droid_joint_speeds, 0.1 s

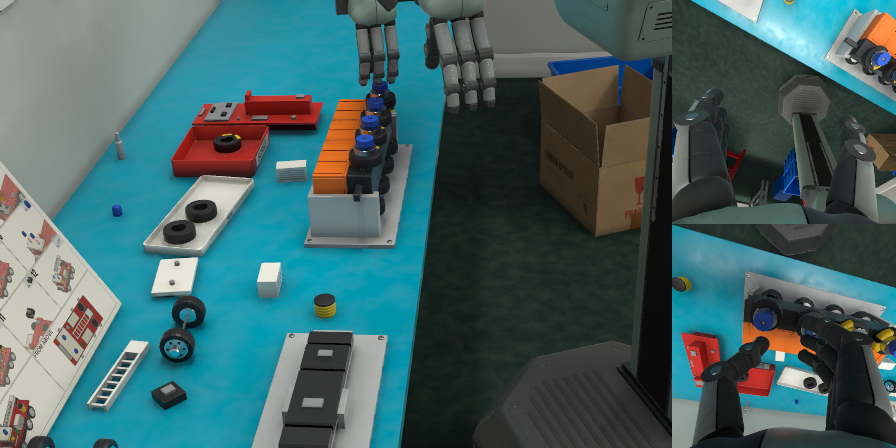R joints 125 35 -116 128 -69 18 95, 419 -150 191, 1 0 -100, 8 100 0, 36, tips 0 -26 145, 23 27 147, 0 27 146, -23 24 146. L joints -27 137 50 124 -74 39 -109, 420 242 318, 0 0 -100, 0 -100 0, 126, tips 0 76 145, 23 -74 147, 0 -74 147, -23 -74 147. Torso joints 688. Base. Camera 826 1428 808, -17 -86 -49, -97 24 -7

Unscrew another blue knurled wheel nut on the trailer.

[-0.09, -0.37, 0.04, -0.26, 0.10, 0.01, -1.22, 0.73, 0.000, 0.000, 0.000, 0.000, 0.000, 0.000, 0.000, 0.000, 0.000, 0.000, 0.000, 0.000, -0.02, -0.01, 0.00, 0.04, 0.02, -0.04, 0.03, 0.00, 0.000, 0.000, 0.000, 0.000, 0.000, 0.000, 0.000, 0.000, 0.000, 0.000, 0.000, 0.000, 0.016, 0.000, 0.000, 0.00]
